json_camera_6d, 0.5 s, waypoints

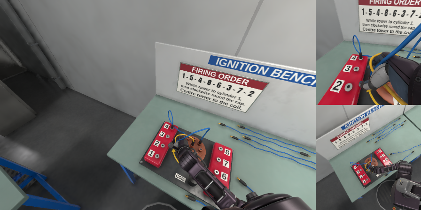R 86 206 671, -48 30 82, 61 -57 56, 26, tips 13 13 105, 13 66 105, 5 37 62, -8 33 56, -18 33 50. Base. Camera 1568, 0 -70 -71
{"arm": {"position": [0.086, 0.206, 0.671], "rotation": [-0.632, -0.769, -0.094, 0.607, -0.566, 0.558], "gripper": 0.026, "thumb": [0.013, 0.013, 0.105], "index": [0.013, 0.066, 0.105], "middle": [0.005, 0.037, 0.062], "ring": [-0.008, 0.033, 0.056], "little": [-0.018, 0.033, 0.050]}, "base": [0.000, 0.000, 0.000]}

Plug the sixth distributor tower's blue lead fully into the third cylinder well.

{"arm": {"position": [0.124, 0.198, 0.679], "rotation": [-0.634, -0.768, -0.092, 0.606, -0.567, 0.558], "gripper": 0.026, "thumb": [0.013, 0.012, 0.105], "index": [0.013, 0.066, 0.105], "middle": [0.005, 0.037, 0.063], "ring": [-0.009, 0.034, 0.055], "little": [-0.018, 0.032, 0.050]}, "base": [-0.001, 0.037, 0.000]}
